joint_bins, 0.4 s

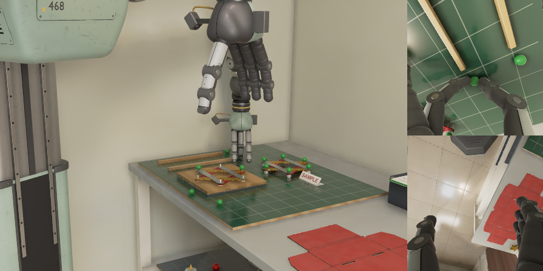R joints 120 11 -114 97 -69 27 84, 513 -21 357, 0 0 -100, 0 100 0, 126, tips 0 -75 145, 23 74 147, 0 74 147, -23 74 147. L joints 119 75 133 84 20 12 50, 73 706 27, 0 1 -100, -57 82 1, 11, tips 0 14 145, 23 -99 132, 0 -15 147, -23 -100 131. Torso joints 880. Base. Camera 948 -688 487, -58 78 -24, 81 59 0

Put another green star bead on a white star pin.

128 129 128 128 128 128 128 255 128 128 128 128 128 128 128 128 128 128 128 128 132 118 112 136 141 126 135 1 128 128 128 128 132 131 128 128 128 128 132 131 128 128 128 128
